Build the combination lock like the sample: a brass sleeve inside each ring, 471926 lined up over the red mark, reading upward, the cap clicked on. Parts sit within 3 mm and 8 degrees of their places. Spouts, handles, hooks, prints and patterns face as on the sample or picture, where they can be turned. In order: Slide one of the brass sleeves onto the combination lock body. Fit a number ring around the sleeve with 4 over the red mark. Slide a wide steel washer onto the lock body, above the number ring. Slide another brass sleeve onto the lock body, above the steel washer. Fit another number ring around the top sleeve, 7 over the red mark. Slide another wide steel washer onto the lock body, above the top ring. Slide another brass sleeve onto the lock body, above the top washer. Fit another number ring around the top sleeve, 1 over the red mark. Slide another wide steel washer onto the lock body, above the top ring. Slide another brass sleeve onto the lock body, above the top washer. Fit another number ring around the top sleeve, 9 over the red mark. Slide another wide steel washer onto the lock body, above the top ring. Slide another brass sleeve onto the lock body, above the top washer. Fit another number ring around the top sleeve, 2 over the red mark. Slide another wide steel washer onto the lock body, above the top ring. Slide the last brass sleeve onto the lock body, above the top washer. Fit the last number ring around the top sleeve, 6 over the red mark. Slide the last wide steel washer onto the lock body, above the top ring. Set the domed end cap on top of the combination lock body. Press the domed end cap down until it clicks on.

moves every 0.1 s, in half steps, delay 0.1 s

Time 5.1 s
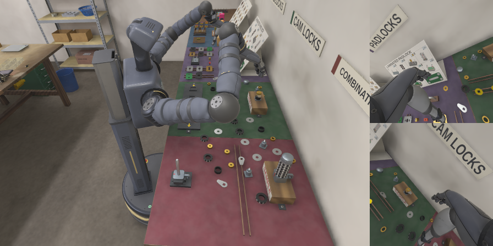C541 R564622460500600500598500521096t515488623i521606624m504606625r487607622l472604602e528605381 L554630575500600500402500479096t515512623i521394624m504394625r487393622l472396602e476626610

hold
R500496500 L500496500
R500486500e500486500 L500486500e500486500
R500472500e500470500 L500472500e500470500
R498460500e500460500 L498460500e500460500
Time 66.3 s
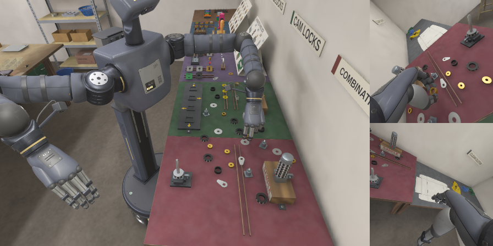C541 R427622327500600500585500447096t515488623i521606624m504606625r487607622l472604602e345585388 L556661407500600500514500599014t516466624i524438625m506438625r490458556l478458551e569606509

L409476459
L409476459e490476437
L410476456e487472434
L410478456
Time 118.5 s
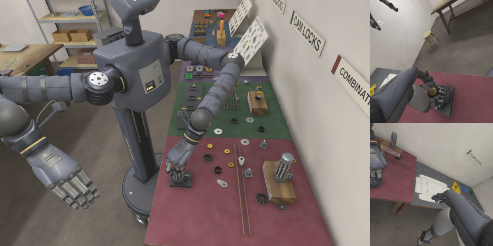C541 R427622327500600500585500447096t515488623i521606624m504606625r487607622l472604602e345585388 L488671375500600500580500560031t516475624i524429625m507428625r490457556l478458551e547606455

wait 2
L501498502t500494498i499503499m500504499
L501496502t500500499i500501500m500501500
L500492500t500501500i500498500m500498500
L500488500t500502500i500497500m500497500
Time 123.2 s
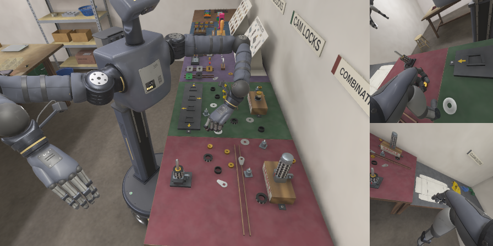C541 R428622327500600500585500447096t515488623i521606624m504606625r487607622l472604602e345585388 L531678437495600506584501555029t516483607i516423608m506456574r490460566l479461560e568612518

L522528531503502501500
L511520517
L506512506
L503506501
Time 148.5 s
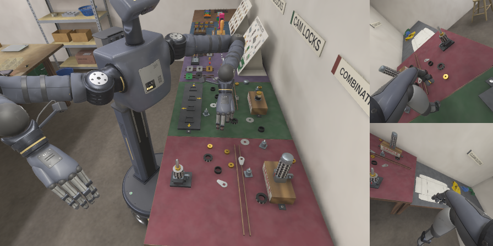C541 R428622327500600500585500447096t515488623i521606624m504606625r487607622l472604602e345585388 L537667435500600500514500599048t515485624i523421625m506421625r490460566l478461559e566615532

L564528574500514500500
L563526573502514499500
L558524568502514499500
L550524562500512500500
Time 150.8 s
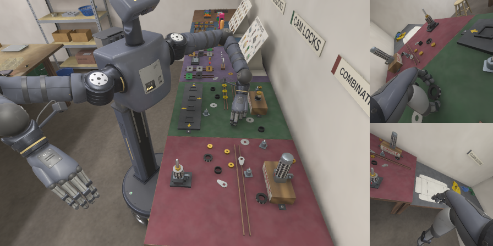C541 R427622327500600500585500447096t515488623i521606624m504606625r487607622l472604602e345585388 L558687460500600500530500595048t515485624i523421625m506421625r490460566l478461559e554615557

Lt501494500i500502500m500502500r500500499l501500499
Lt501489499i500504500m500504499r500500497l501500497
L500502500t501486498i500507499m500507499
Lt501488498i500507499m500507499r500500497l501500497
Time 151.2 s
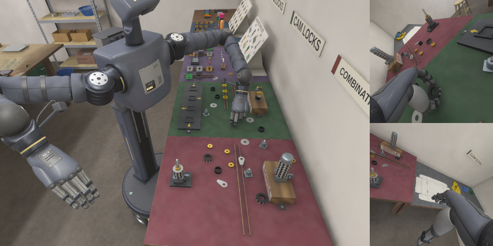C541 R427622327500600500585500447096t515488623i521606624m504606625r487607622l472604602e345585388 L558687460500600500530500595036t515477624i523426625m506426625r490460565l479461558e554615557

Lt500489498i499508499m500507499r500500497
Ll500500498
Lt501488497m500507498r500500497l500500498
Ll500500498
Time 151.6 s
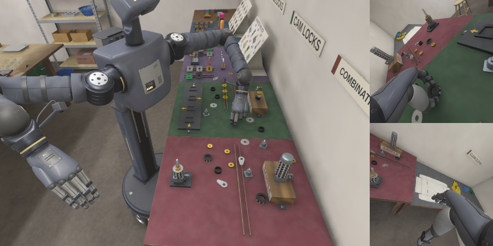C541 R427622327500600500585500447096t515488623i521606624m504606625r487607622l472604602e345585388 L558687460500600500530500595031t515475624i524428625m506428625r490460561l479461555e554615557

Lr500499497l500499498
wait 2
L500494500r499499499l500499499
L500486500
L498472496
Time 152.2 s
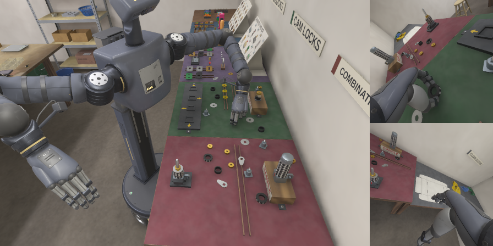C541 R427622327500600500585500447096t515488623i521606624m504606625r487607622l472604602e345585388 L558687460500600500530500595031t515474624i524428625m506429625r490459557l479459552e554615557

L493462492r500499499l500499499
L477458474500498500500
L461460453500494500500
L448464435500492500500
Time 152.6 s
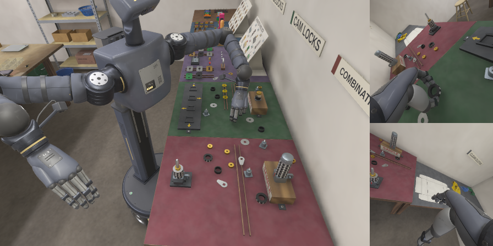C541 R427622327500600500585500447096t515488623i521606624m504606625r487607622l472604602e345585388 L556679458500600500529500596031t515475624i524428625m506429625r490458556l478458551e554614556

L441466425500492500500
L438468425500492500500e536502428
L438468425497492499500e534498420
L438470425498492501500e531498412
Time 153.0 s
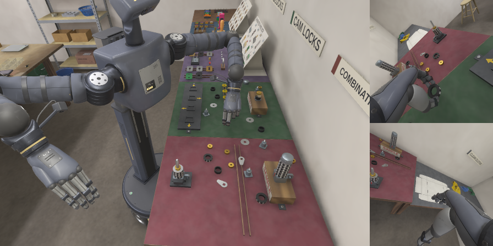C541 R428622327500600500585500447096t515488623i521606624m504606625r487607622l472604602e345585388 L543671442500600501524499597031t515475624i524428625m506429625r490458556l478458551e562615543

L438470425500490500500e528498402
L438468425500490500500
L438468425500492500500
L438468425498492501500
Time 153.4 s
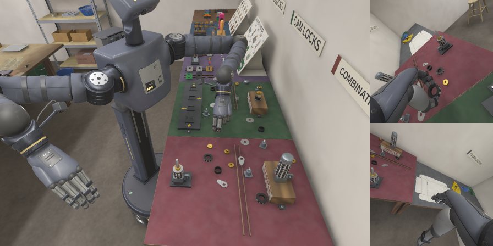C541 R428622327500600500585500447096t515488623i521606624m504606625r487607622l472604602e345585388 L529665425500600500517500599031t515475624i524428625m506429625r490458556l478458551e568614522

L438468425498490501500
L438468425500490500500e489486385
L438468425500492500500e481478387
L438470425500492500500e475476393
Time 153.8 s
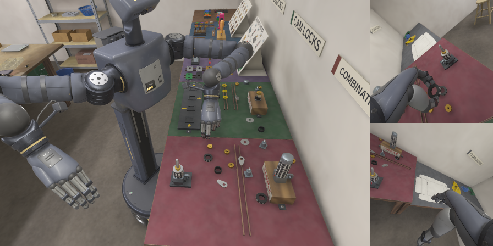C541 R428622327500600500585500447096t515488623i521606624m504606625r487607622l472604602e345585388 L516657408500600500510500599031t515475624i524428625m506429625r490458556l478458551e568613497

Re500502500 L438470425500490500500
L438466425498492501500
L439468426497492499500
L443472433499492498500
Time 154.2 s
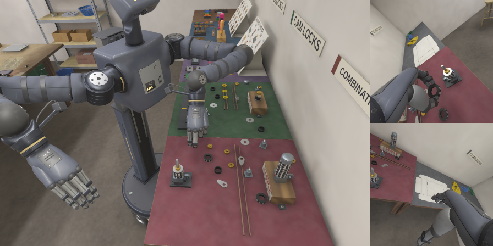C541 R427622327500600500585500447096t515488623i521606624m504606625r487607622l472604602e345585388 L502650391499600500504500600031t515475624i524428625m506429625r490458556l478458551e560607473

L448472439500492500500
L461480453498494501500
L473486467497496499500
L485490481
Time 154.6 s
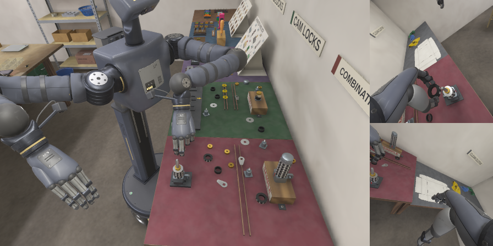C541 R427623327500600500585500447096t515488623i521606624m504606625r487607622l472604602e345585388 L490645378500600501498499600031t515475624i524428625m506429625r490458556l478458551e550603457

L492494490
hold
hold
L500500500
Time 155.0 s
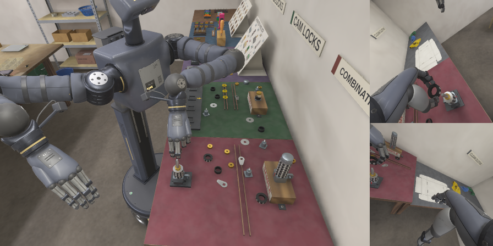C541 R427622327500600500585500447096t515488623i521606624m504606625r487607622l472604602e345585388 L488643375500600500497500600031t515475624i524428625m506429625r490458556l478458551e547602454

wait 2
L500516504500502500500
L501532506500504500500
L502538504
L501540502
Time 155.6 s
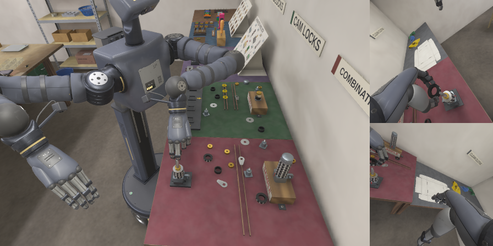C541 R427622327500600500585500447096t515488623i521606624m504606625r487607622l472604602e345585388 L488647375500600500499500600031t515475624i524428625m506429625r490458556l478458551e548605455

L500536500
L500532500
L500534500
L501538502
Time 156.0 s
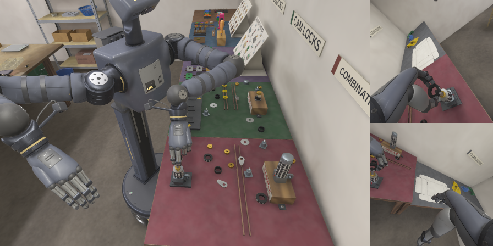C541 R427622327500600500585500447096t515488623i521606624m504606625r487607622l472604602e345585388 L488655375500600500499500600031t515474624i524428625m506429625r490458556l478458551e548610455

L501536502
L500530500e501510502
L500520500
L500508500
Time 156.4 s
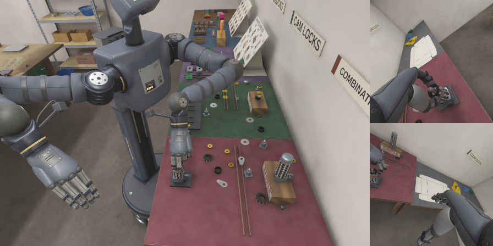C541 R428622327500600500585500447096t515488623i521606624m504606625r487607622l472604602e345585388 L488663375500600500499500600031t515475624i524428625m506429625r490458556l478458551e548614455

L500506500
L500508500
L500510500
L500512500
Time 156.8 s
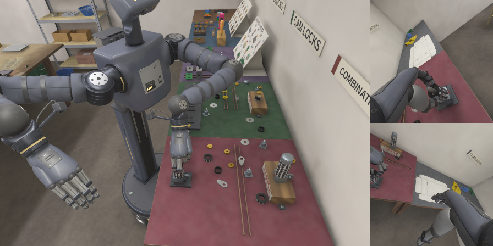C541 R427622327500600500585500447096t515488623i521606624m504606625r487607622l472604602e345585388 L488665375500600500499500600031t515475624i524428625m506429625r490458556l478458551e548615455

L501510502
L501506502
hold
hold
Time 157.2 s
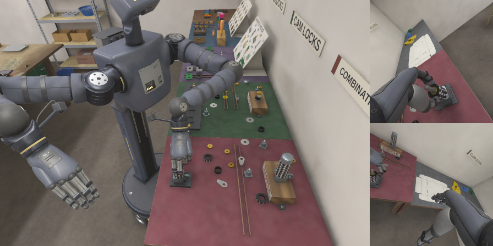C541 R427622327500600500585500447096t515488623i521606624m504606625r487607622l472604602e345585388 L488667375500600500499500600031t515474624i524428625m506429625r490458556l478458551e548616455

L500500500
hold
Lt501491498i499506499m500505499r500499500
Lt500497500i500502500m500502500
L500496500t500501500i500499500m500499500r500501500
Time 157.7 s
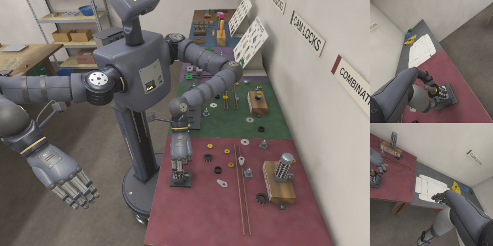C541 R427622327500600500585500447096t515488623i521606624m504606625r487607622l472604602e345585388 L488667375500600500499500600032t516475624i523428626m506428625r490458556l478458551e547616455

L500492500t500502500i500498500m500498500r500501500
L500488500t500503500i500496500m500496500
L498476501t500504500i500496500m500496500
L500460500t500507500i500496500m500495500r500500503l500502504
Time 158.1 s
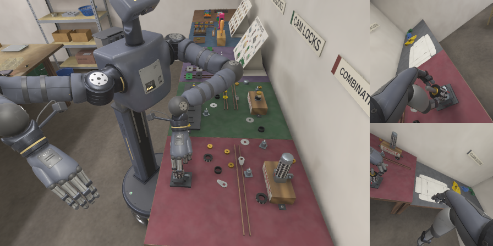C541 R427622327500600500585500447096t515488623i521606624m504606625r487607622l472604602e345585388 L488665375500600500499500600038t515478624i524425626m506425625r490459556l478458551e548615455

L501444502r500501503l500501503
L501434502t500504500r500501507l501502505
L500440500t500502500l500500503e501462497
L500454500l500500503e500468500
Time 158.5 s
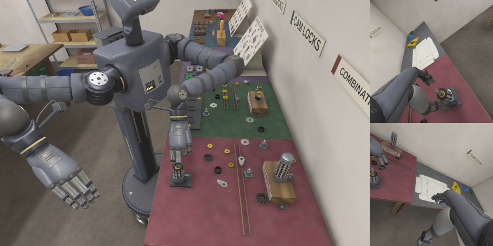C541 R427622327500600500585500447096t515488623i521606624m504606625r487607622l472604602e345585388 L488653375500600500499500600048t515484624i524422626m506421625r490460562l478460555e548609455

L500476500r500500502l500500502
Lr500500502
Lr500500502
Ll501500501
hold
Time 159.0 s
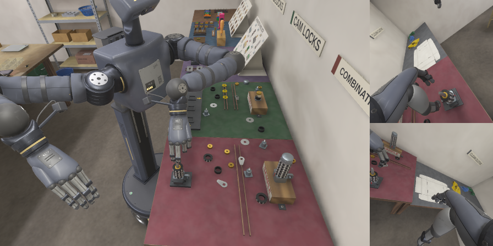C541 R427622327500600500585500447096t515488623i521606624m504606625r487607622l472604602e345585388 L488648375500600500499500600048t515485624i524422626m506421625r490460566l479460558e548605455

Lt499503501i499496501m500505498
Lt500512501i497487501m499521488
Lt500520500i495479499m499533468
Lt500522498i494479497m500526459l500501501
Lt500516498i494486497m501513468
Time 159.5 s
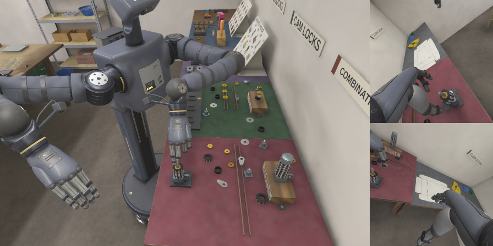C541 R427622327500600500585500447096t515488623i521606624m504606625r487607622l472604602e345585388 L488648375500600500499500600058t515500625i520404626m505450602r490460566l479460559e548605455

Lm501503485
Lm501502493
Lm500500495
L504500503t500497501i500504501
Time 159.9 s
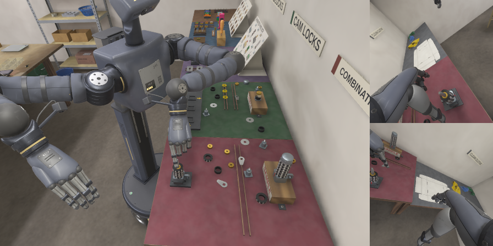C541 R427622327500600500585500447096t515488623i521606624m504606625r487607622l472604602e345585388 L488648375500600500499500600071t515512623i515394623m506457577r490460566l479461560e548605455

L515504510501500502500t500488501i500512502
L529510520501498502500t500485501
L549518530501496502500t500488499i500514495
L563526540499496503500t500491494i500512490
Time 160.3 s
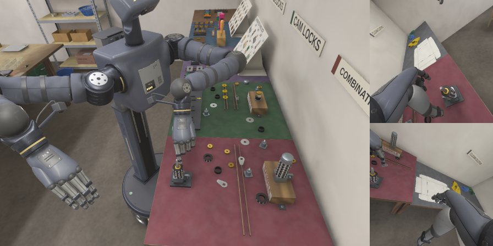C541 R427622327500600500585500447096t515488623i521606624m504606625r487607622l472604602e345585388 L493650378500600500498500600052t515499625i515406625m506457574r490460566l479461560e550606458

L574530548499494503500t500489487i501513483
L581532551501494502500t501490484i501507489e543518579
L584532552501494502500t500497491i501503493e539516583
L584532552499494503500t500499497i500499500e535518588
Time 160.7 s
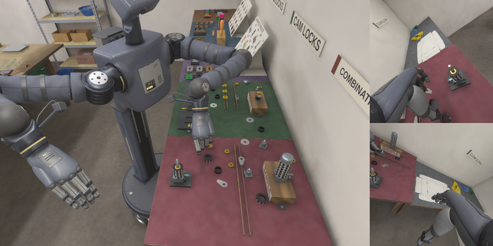C541 R428622327500600500585500447096t515488623i521606624m504606625r487607622l472604602e345584388 L510656389498600500494500600031t516485610i516422609m506457574r490460566l479461560e560611473

L584532552499494503500t500494499i501505499m500500499r500500499l500500499e529520589
L584532552502492504500t500497497i500501499m500499500r499500500l501500500e522512586
L582532553502492504500t500493499i501508497m500500499r500500499l500500499
L582532553499494503500t500501499i499498500m500500501r500500501l500500501
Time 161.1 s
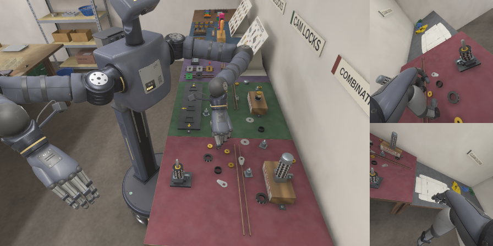C541 R428622327500600500585500447096t515488623i521606624m504606625r487607622l472604602e345585388 L528664400495600500488500599027t516482607i516424608m506456574r490460566l479461559e567615493

L584532552499494503500
L584532552499494503500
L583536550499494503500i500499500
L580536550501494502500e495504565
